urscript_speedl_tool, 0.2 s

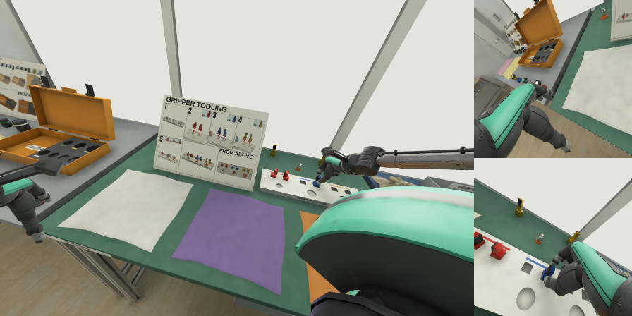R 373 399 465, -12 99 10, 26 -7 96, 10, tips 16 29 124, 16 64 126, 7 44 64, -10 42 56, -22 41 51. L -409 363 213, 0 100 0, 64 0 -77, 96, tips 15 12 123, 21 -106 124, 4 -106 125, -13 -107 122, -28 -104 102. Base. Head -40 29. Camera 1276, 6 58 81, 99 -11 0

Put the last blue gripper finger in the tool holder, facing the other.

speedl(in_tool([0.000, 0.000, 0.000, 0.00, 0.00, 0.00]), a=5) # right
rq_move(210) # right
set_thumb([-0.006, 0.004, 0.000]) # right
set_index([-0.005, -0.002, 0.000]) # right
set_middle([0.000, 0.003, 0.023]) # right
set_ring([0.000, -0.007, 0.018]) # right
set_little([0.005, -0.010, 0.022]) # right
speedl(in_tool([0.000, 0.000, 0.000, 0.00, 0.00, 0.00]), a=5) # left
rq_move(0) # left
set_thumb([0.000, 0.000, 0.000]) # left
set_index([0.000, 0.000, 0.000]) # left
set_middle([0.000, 0.000, 0.000]) # left
set_ring([0.000, 0.000, 0.000]) # left
set_little([0.000, 0.000, 0.000]) # left
set_base([0.000, 0.000, 0.00])
set_head([0.00, 0.00])
